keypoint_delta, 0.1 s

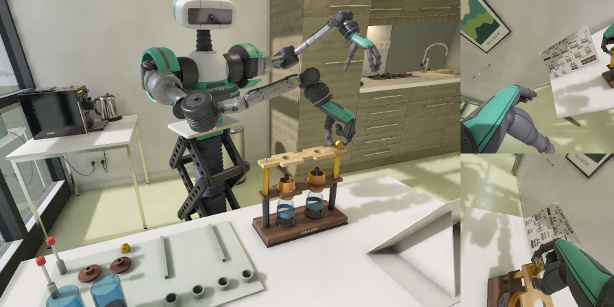R 323 290 755, -1 100 0, 93 1 -37, 14, tips 5 26 124, 26 67 125, 7 45 69, -10 41 62, -22 41 56. L 520 104 1096, 0 100 0, -61 0 79, 96, tips 15 12 123, 21 -106 124, 4 -106 125, -13 -107 122, -28 -104 102. Base. Camera 1309, -2 38 92, 100 5 0

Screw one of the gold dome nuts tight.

R500500500512500495488500505t497510500i504491499m500500499r500500500l501500499 L500500500 B500500500
